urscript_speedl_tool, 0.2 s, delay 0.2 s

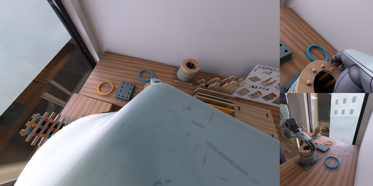R 100 705 370, -1 100 2, 8 -2 100, 115, tips 21 -31 137, 28 142 139, 5 142 139, -17 137 139. Base. Head -57 64. Camera 1672, 0 90 44, 100 0 0

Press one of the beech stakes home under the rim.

speedl(in_tool([0.002, 0.003, -0.119, 0.00, 0.00, 0.00]), a=5)
rq_move(0)
set_thumb([0.000, 0.001, -0.004])
set_index([0.000, 0.000, 0.000])
set_middle([0.000, 0.000, 0.001])
set_ring([0.002, 0.005, -0.006])
set_base([0.000, 0.000, 0.00])
set_head([0.00, 0.00])
